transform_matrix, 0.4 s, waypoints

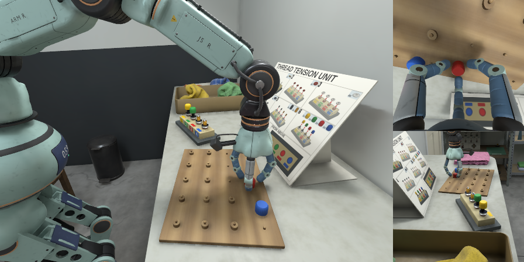R 517 -384 791, 1 0 -100, 72 70 1, 38, tips 0 -27 146, 24 13 147, -23 14 146. Camera 237 -686 1118, 37 83 -43, 90 -43 -5
matrix: -0.699 0.715 0.009 0.517 0.715 0.699 0.003 -0.384 -0.004 0.008 -1.000 0.791; gripper: 0.038; thumb: 0.000 -0.027 0.146; index: 0.024 0.013 0.147; middle: -0.023 0.014 0.146

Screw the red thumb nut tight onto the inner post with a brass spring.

gripper: 0.023; thumb: 0.000 -0.019 0.146; index: 0.015 0.009 0.146; middle: -0.018 0.010 0.146
